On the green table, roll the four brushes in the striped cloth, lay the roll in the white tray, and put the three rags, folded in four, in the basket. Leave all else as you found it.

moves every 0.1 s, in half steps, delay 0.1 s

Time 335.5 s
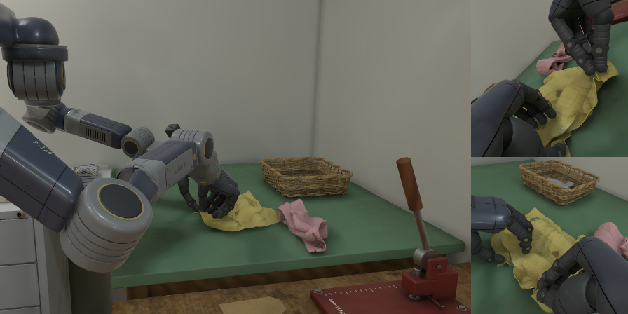C512 R486582495472588538576496565000t516538625i522550625m505548626r487547622l473549609e461550382 L482589520537593493409538516034t515477624i521427626m504428625r487427622l472426609e368537556

R500500474488508490500
R502500474488508490500e508486492
R502500474486508490500e508486494 Lt501504501
R502500474486508490500e506490496 Lt501505501
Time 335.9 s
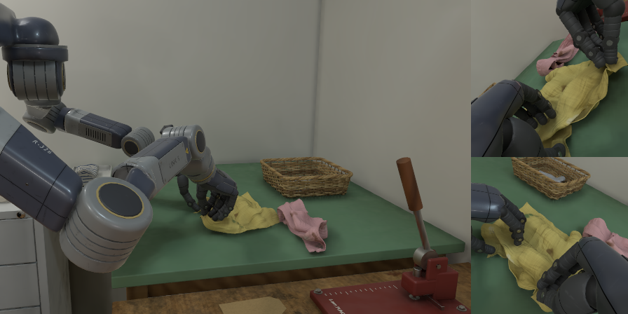C512 R486582490480593532579496562000t516538625i522550625m505548626r487547622l473549609e462549380 L482589520537593493409538516035t515477624i521427626m504428625r487427622l472426609e368537556

R500500476486506490500
R502500476488506490500 Lt501505501
R502500476490508492500
R500502476490508494500 Lt501506501
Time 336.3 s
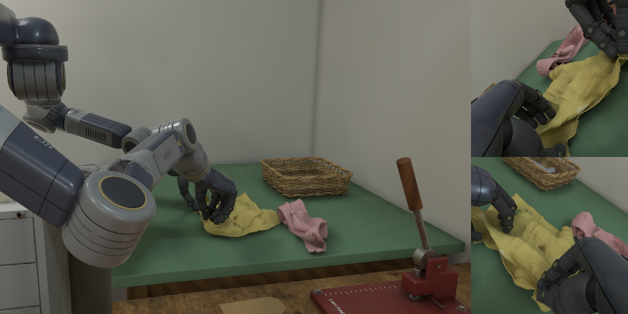C512 R488583485489597523582495558000t516538625i522550625m505548626r487547622l473549609e463547379 L482589520537593493409538516035t515477624i521427626m504428625r487427622l472426609e368537556

R500502476490506494500
R500502478490506494500
R500502478490506494500 Lt501506501
R500504478490506494500
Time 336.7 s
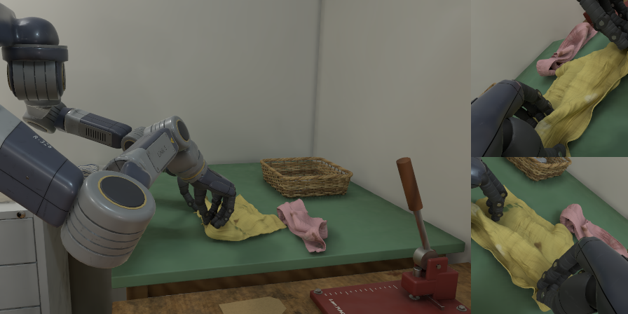C512 R488583479495599516584495553000t516538625i522550625m505548626r487547622l473549609e463547378 L482589520537592493409538516035t515478624i521427626m504428625r487427622l472426609e368537556

R500504476490506494500
R500504478490506494500 Lt501506501
R500502486
Lt500506501
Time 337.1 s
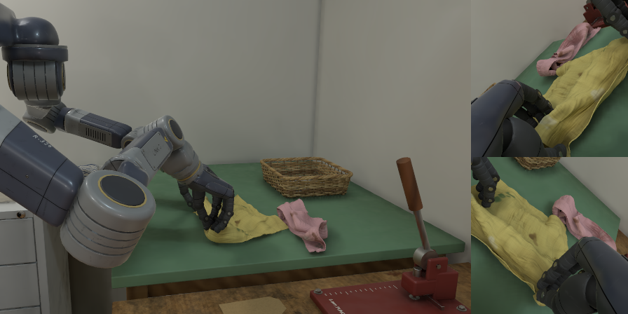C512 R489585475500600509587495550000t516538625i522550625m505548626r487547622l473549609e463547378 L482589520537592493409538516035t516478624i521427626m504428625r487427622l472426609e368537556

R498498498498500500500
Lt499507501
hold
hold
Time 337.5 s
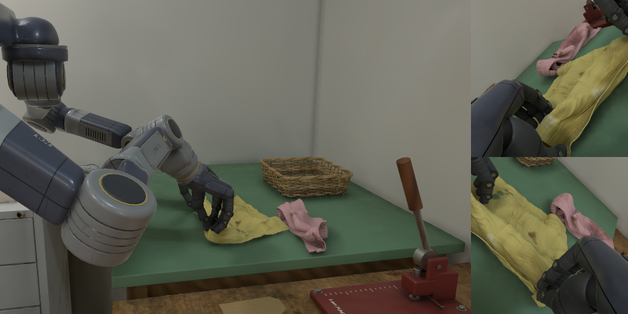C512 R489585474500600508587496550000t516538625i522550625m505548626r487547622l473549609e463546378 L482589520537592493409538516036t516478624i521427626m504428625r487427622l472426609e368537556

hold
R500500498 Lt499507501
R500502500 Lt498507501
L498504500
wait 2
Le508488508
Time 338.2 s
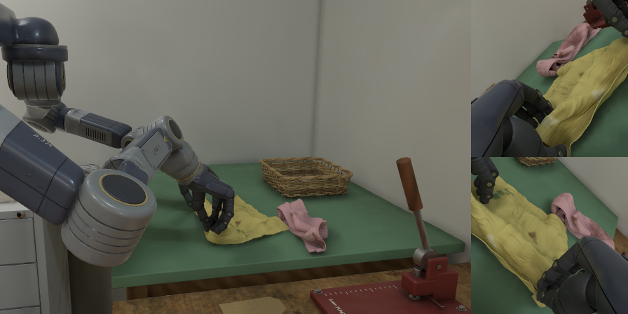C512 R489585474500600508587496550000t516538625i522550625m505548626r487547622l473549609e463546378 L482589520537592493409538516036t515479625i521427626m504428625r487427622l472426609e368537556

Re502494496 Lt498507500e514474516
Le516470516
Le516470516
Le516472514
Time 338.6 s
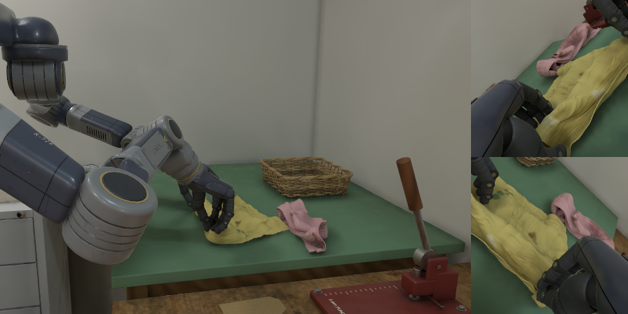C512 R489585474501600508587496550000t516538625i522550625m505548626r487547622l473549609e463545378 L482589520537592493409538516036t515479625i521427626m504428625r487427622l472426609e370532559

Le516476512
R496500496 L494504500
R486502494502500498500 L484504498500500496500e484500496
R478504492 L476502498498500492500e466510486
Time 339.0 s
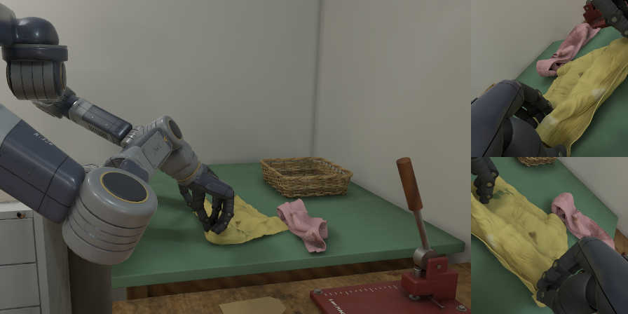C512 R489585474501600508587495550000t516538625i522550625m505548626r487547622l473549609e463546378 L482589520538592493409538516036t515479624i521427626m504428625r487427622l472426609e371527561

R474506490502500498500 L472500498498498490500e464502488
R476504490502500496500 L472502494500498492500e476492494
R474504490 L472504492500500496500e490474504
R474502490 L472502492e498468506
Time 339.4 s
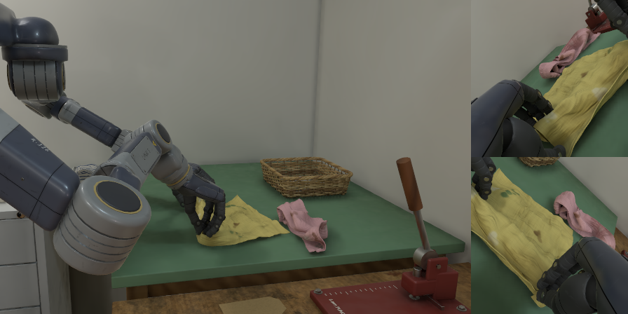C512 R484586472503599510587493550000t516538625i522550625m505548626r487547622l473549609e461549375 L477589519543590493412544516036t514479624i521427626m504428625r487427622l472426609e366525559

R474502490 L472502492t500507501e504464508
R472500490500500498500 L472502490t501507501e502466508
R472500492 L472502490e502470506
R474502492 L470502490t501508501e500472504
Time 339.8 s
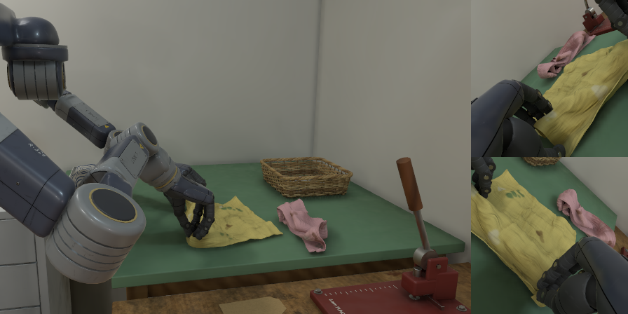C512 R478587470504599510586492550000t516538625i522550625m505548626r487547622l473549609e460550374 L471589517543590492412544516035t514478624i521427626m504428625r487427622l472426609e366517561

R472502490 L470502492e500474502
R472500490502500498500 L472502492e500476502
R474502490 L472502492e502480500
R474502492 L472502492e502480500
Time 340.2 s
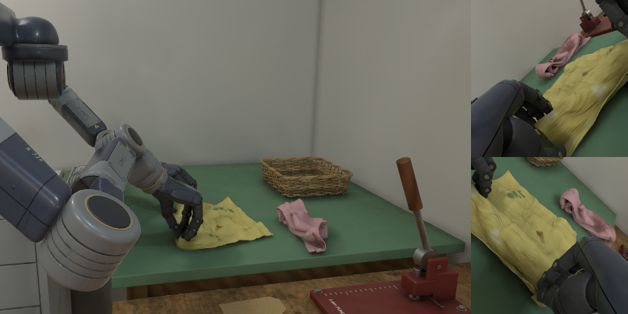C512 R472587469505599511586491550000t516538625i522550625m505548626r487547622l473549609e458552372 L465589516543590492412544516036t515478624i521427626m504428625r487427622l472426609e366512561

R472502492500500498500 L472502490e502478504
R474502492 L472502492e506478502
R484500494 L482502494e504490500
L492502496
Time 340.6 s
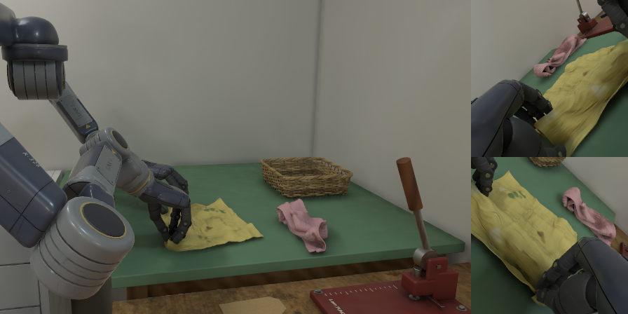C512 R468588467506599511586490549000t516538625i522550625m505548626r487547622l473549609e457554372 L461589514544590492412544516036t515478624i521427626m504428625r487427622l472426609e366508561

R498500498 Lt501508500
hold
hold
L502504498500498512500
L504506498502494524500
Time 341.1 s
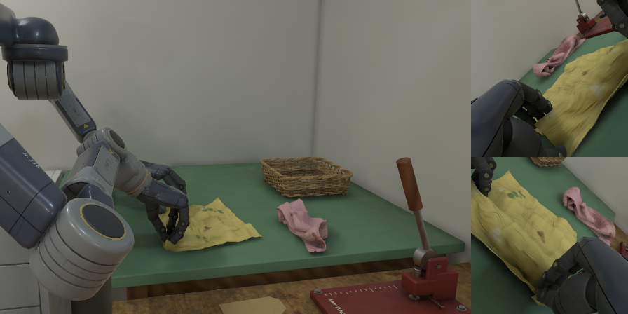C512 R467588467506599511586490549000t516538625i522550625m505548626r487547622l473549609e457554372 L460589514542590492411543515036t515479624i521427626m504428625r487427622l472426609e369505562

L504508498504492528500
L504508500504492528500
L504508500504492528500t500507502
L502506500504492524500e582456488
